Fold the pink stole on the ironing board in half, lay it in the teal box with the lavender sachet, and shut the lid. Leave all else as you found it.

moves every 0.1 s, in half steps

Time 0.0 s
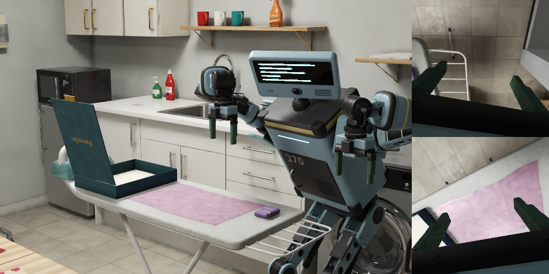C512 R512609750500600500557500418110e502570824 L610621668500600500558500418110e682580690

hold
R500496500 L500496500
R500484500e494506495 L500486500e502488501
R502470501e492504491 L502472501e502474501
R502460501499500502500e494492491 L500460500499500502500e502462504
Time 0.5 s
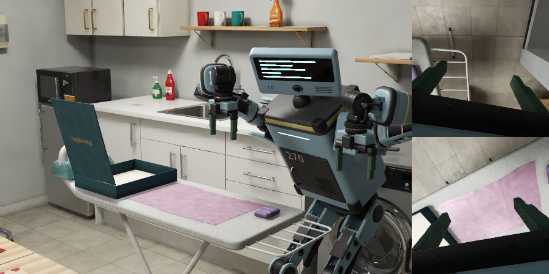C512 R513604750500600500558500418110e501571823 L610617668500600500558500418110e682577690

R500452500e500482490 L500452500e501454506
R500450500e503474492 L502450501e499452504
R500452500e504470495 L500452500e499452504
R500456500e505468496 L500458500e499452504
R500458500499500502500e506468499 L500458500e502452504
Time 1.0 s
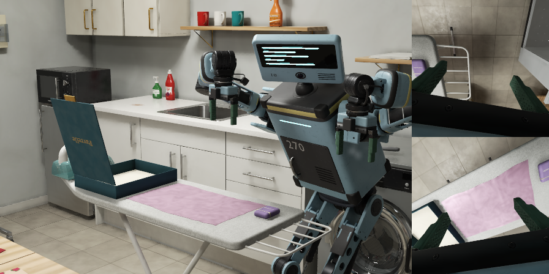C512 R513591750499600500557500418110e502563822 L610605668499600500558500418110e682563692

R503458500e506466499 L500458500e502452504
R503458500e508464499 L500458500499500502500e504450505
R500456500e510462500 L500456500e502448507
R500456500e510462500 L502456501e501448506
R502458501e512462501 L502458501e501448506
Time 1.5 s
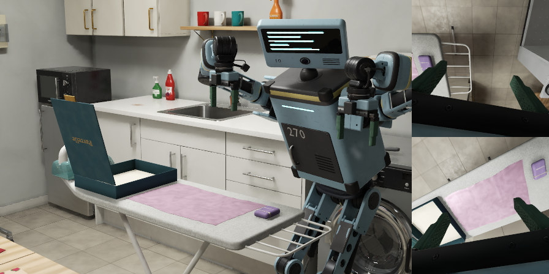C512 R513578750498600499557500418110e504553821 L610591668499600500558500418110e683549693

R500462500e512462501 L500462500e501448506
R498462499e514464501 L498462499e500446507
R498466499e514468501 L498466499e498446506
R498478499e516472502 L498476499501500498500e496448505
R497494498501500498500e512484501 L498490499e494460501
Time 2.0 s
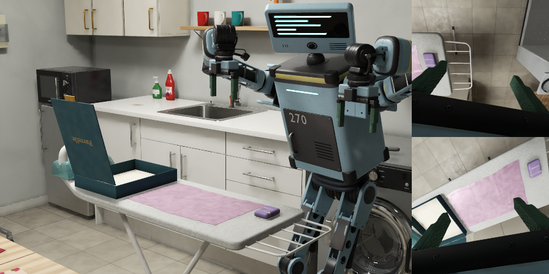C512 R513569750498600499557500418110e508544822 L610583668499600500558500418110e682535695

R495508496e504502498 L498504499501500498500e496484499
R497508498501500498500 Le497502498
hold
L500492500
R503494502
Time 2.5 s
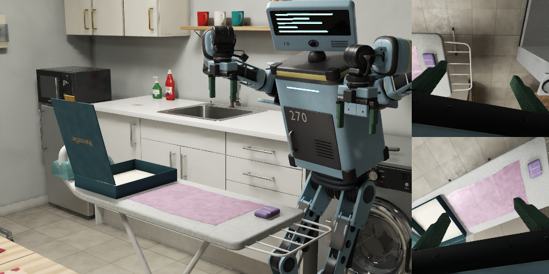C512 R512571750500600500557500418110e508544821 L609584668500600501558501418110e682533695

B502499501
B510497506
B523494513
B537491521
B548489527
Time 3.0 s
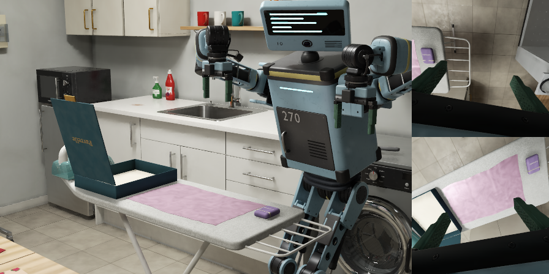C512 R505570741499600500561500421110e500544814 L606583664499600500562501421110e678533694

B555488531
B558487533
B558487534
B554487532
B548488528
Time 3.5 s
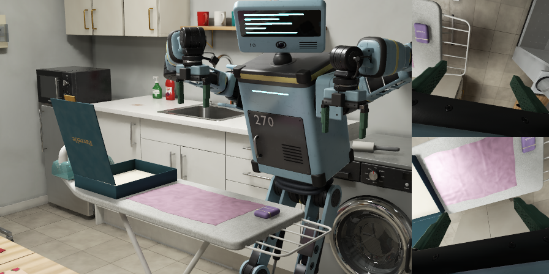C512 R485571714500600500571500429110e472544786 L595584650500600501571501429110e663533689

B538491522
B526494515
B512497507
hold
hold
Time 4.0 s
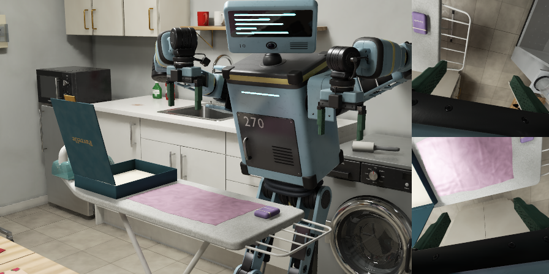C512 R481571705500600500573500432110e462544774 L593583645500600501574501432110e658533686

hold
hold
hold
hold
hold
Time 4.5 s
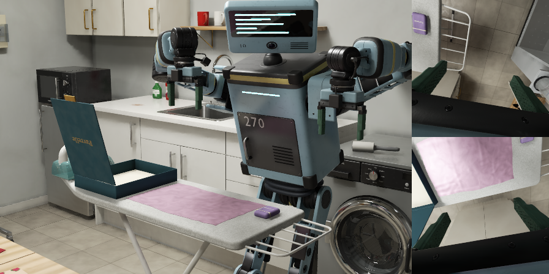C512 R481571705500600500573500432110e462544774 L593583645500600500573501432110e658533686

R508508503500500500497 L504516511500500500496
R515518504500500500491e495498506 L507536520500500500486
R525530506e494490511 L516562532
R536536509500500500493e495486514 L522580544500500500490
R539540511e495496506 L522584548
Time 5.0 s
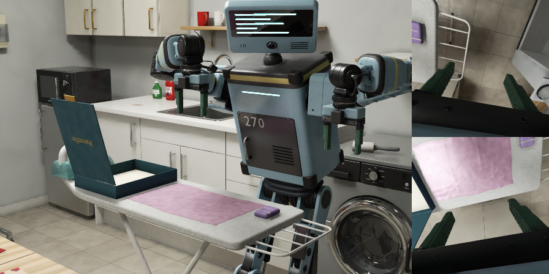C512 R487578707499600500573500432094e461543776 L597598654500600500573500432086e665543687

R534538511501500498493e494508501 L518580546500500500490e534562508
R533538509 L517580545e525508523
R536544509500500500493 L520586550501498498492e517474530
R539544511 L509580549e506490512
R542544511500500500493 L483568540500500500495e497530483
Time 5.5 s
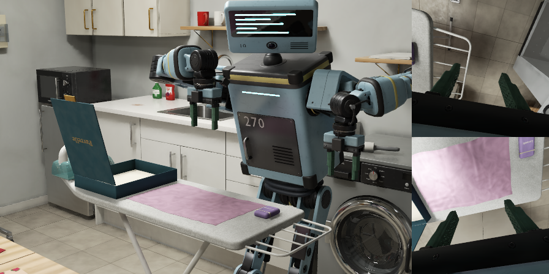C512 R497589709499600500573500432074e460546776 L599620667500600500574500433063e671548691

R534536508 L467548525500502500500
R522526504 L463524510
R515520504 L462510504
R514514505 L463506503e474666468
R514514505 L466508502e455654474
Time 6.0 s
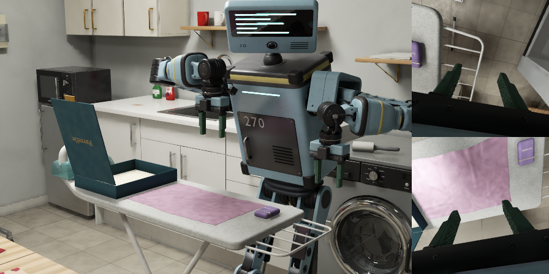C512 R503595710499600500573500432073e460549774 L591625669500600500574500432063e667577681

R515516504500500500494 L462506501501500498495
R522526504 L438510504
R531536508501500498489 L410512503500500500495e395578460
R537544510 L395514504e391540456
R539544511500500500493 L392514505498500499494e395512457
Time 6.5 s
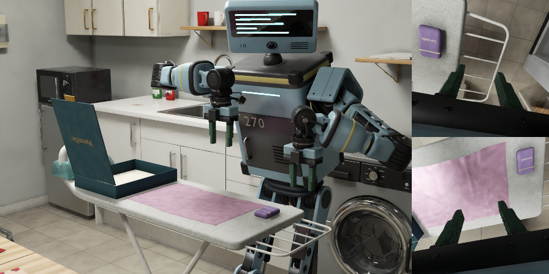C512 R511605712500600500573500432053e461552772 L568628670500600500574500432047e643601672

R539546511 L392516505e399498462
R542544511500498500493 L392516505499500502495e404488469
R540542510 L392514505e407478474
R540546510498500499493 L393516503502500501495e408470479
R539546511 L393514503e406466485
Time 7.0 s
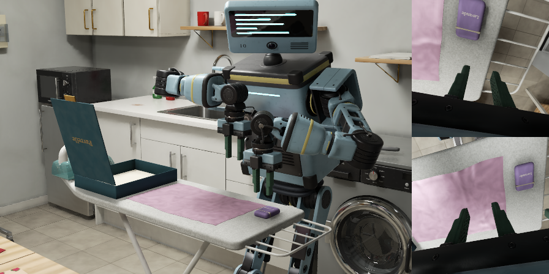C512 R521616715500600500574500432039e465558767 L541632672501600500573499432037e615597664

R539544511500500500493 L393514503499500502495e405478494
R539544511 L393516503e402496507
R540544510500500500496 L395516504500498503497e403502517
R540550503 L408522504
R542560497 L426532502
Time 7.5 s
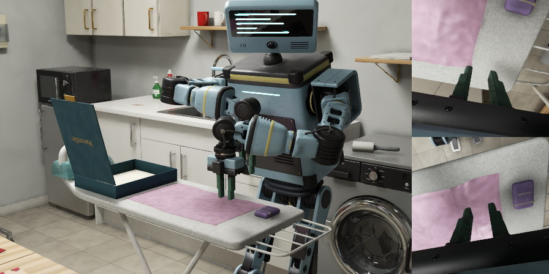C512 R533631717499600500574500432028e470564761 L511637674501600500574499433029e589594667

R544570485 L454542501
R545578473 L483550500
R537568473 L498548499
R527546480 L500534500
R513524490498500499500 L500518500
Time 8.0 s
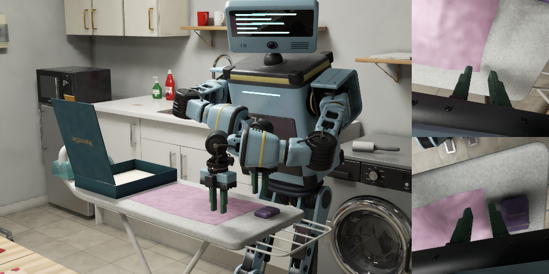C512 R543647711499600500574501432028e481575755 L507647674500600500574500433029e584599670

hold
R500502500
hold
L500502500
R500514500 L499514502
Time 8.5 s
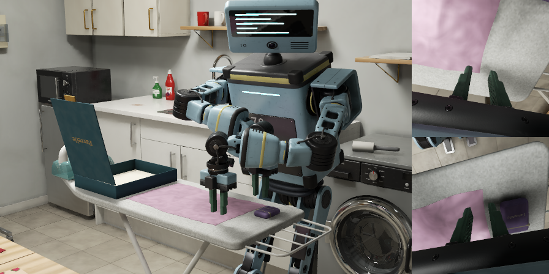C512 R543648711500600500574500432028e482576755 L507648674500600500574500433029e584599670

R500532500 L498532506500502500500
R500542500 L498544506
R503540500 L496542505
R502528501 L499530504
R500514500 L500516503
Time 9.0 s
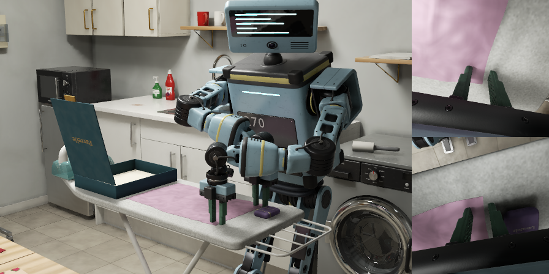C512 R543657711500600500574500433028e483581754 L506657675499600500573501432028e584603672

R498506499 L502512501
R498506499 L502510501
L502508501
hold
R498504499
L502506501
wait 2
R496504502500500500491 L498506503500500497490
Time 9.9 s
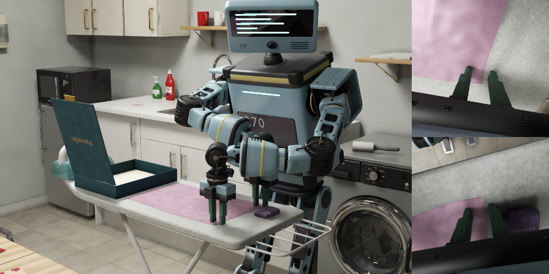C512 R543657711500600500574500433028e483581754 L506657675499600500574501432028e584604672

R493504502500500500482 L496506505500500497481
R493504502 L495506506
R495504504498500499495 L499506502498500499494
R494504505500500500495 L498506503
R494504505 L495506504
